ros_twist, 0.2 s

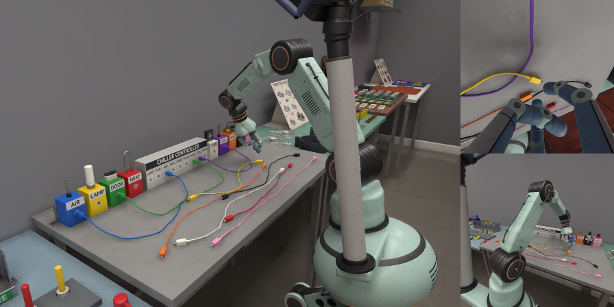R 425 -235 882, -26 -33 -91, -56 -71 42, 28, tips 0 28 102, 16 9 146, -16 9 146. Base. Camera -253 933 1354, 53 -77 -34, -82 -57 1

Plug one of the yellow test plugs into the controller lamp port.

twist: {linear: {x: -0.008, y: -0.001, z: -0.067}, angular: {x: 0.00, y: 0.00, z: -0.14}}
gripper: {position: 0.028}
thumb: {thumb_x: 0.000, thumb_y: 0.000, thumb_z: 0.000}
index: {index_x: 0.000, index_y: 0.000, index_z: 0.000}
middle: {middle_x: 0.000, middle_y: 0.000, middle_z: 0.000}
cmd_vel: {linear: {x: 0.000, y: 0.000}, angular: {z: 0.00}}
